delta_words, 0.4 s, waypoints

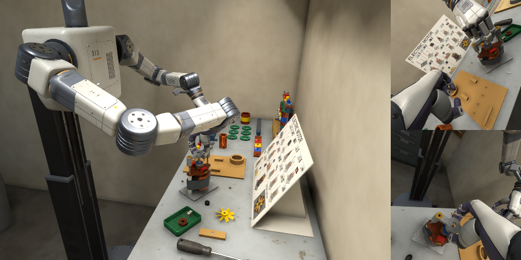R 9 476 895, -4 100 2, -67 -4 74, 33, tips 15 22 124, 23 71 126, 7 69 125, -10 43 56, -22 42 51. L 36 466 1119, 0 100 0, -73 0 69, 10, tips 17 -29 106, 17 -65 108, 6 -44 74, -10 -40 66, -22 -39 60. Base. Camera 644, 0 39 92, 100 1 0

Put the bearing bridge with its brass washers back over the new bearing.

R down 8 tipaway 0 close 15t503522494i498487497m499490497r500500500l501500500 L right 0 open 1t500499500i500500500m500500500l500500500 B500500500
